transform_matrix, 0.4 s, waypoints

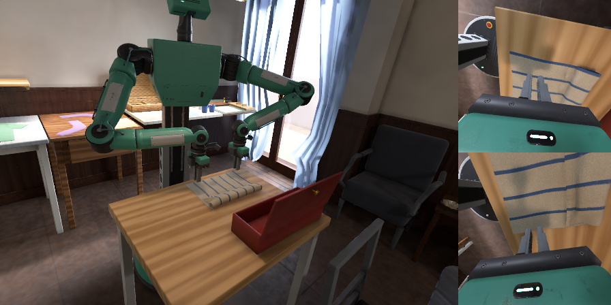R 388 -14 62, 1 0 -100, 97 25 1, 12. L 325 218 63, 1 0 -100, 97 25 1, 12. Base. Camera 1326 -336 605, -83 42 -38, 41 91 9
right matrix: -0.252 0.968 0.005 0.388 0.968 0.252 0.004 -0.014 0.002 0.006 -1.000 0.062; gripper: 0.012
left matrix: -0.253 0.967 0.008 0.325 0.967 0.253 0.001 0.218 -0.001 0.008 -1.000 0.063; gripper: 0.012
base: 0.000 0.000 0.000

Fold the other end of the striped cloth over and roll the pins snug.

right matrix: -0.252 0.968 0.003 0.341 0.968 0.252 0.002 -0.026 0.001 0.003 -1.000 0.052
left matrix: -0.253 0.967 0.006 0.277 0.967 0.253 0.000 0.205 -0.001 0.006 -1.000 0.054
